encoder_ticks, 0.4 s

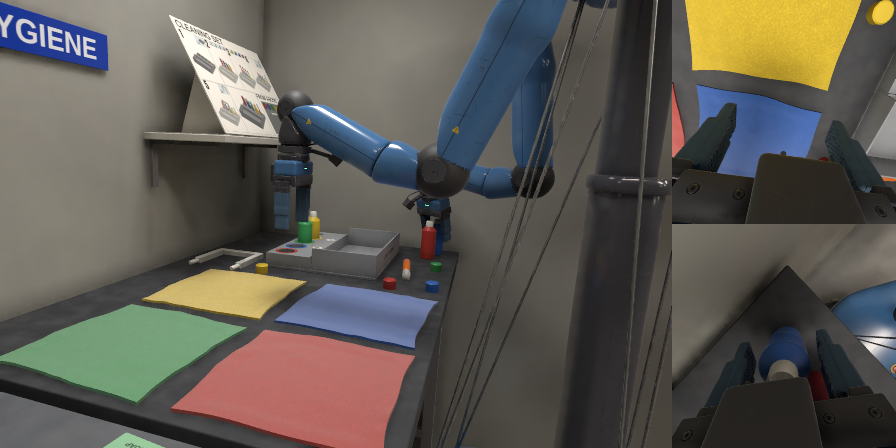R joints 33 -15 114 -18 -99 90, 259 -409 60, -17 -24 -95, -82 58 0, 64. L joints -10 16 99 0 -115 10, 513 141 161, 0 0 -100, 0 -100 0, 94. Torso joints 757. Base. Camera 149 1000 312, 29 -94 -17, -95 -31 4
2419,1872,3349,1847,918,3071,64,1936,2231,3177,2048,737,2160,94,757,0,0,2048

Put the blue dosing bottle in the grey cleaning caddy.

2419,1872,3349,1847,918,3071,54,1936,2231,3177,2048,737,2160,94,757,0,0,2048
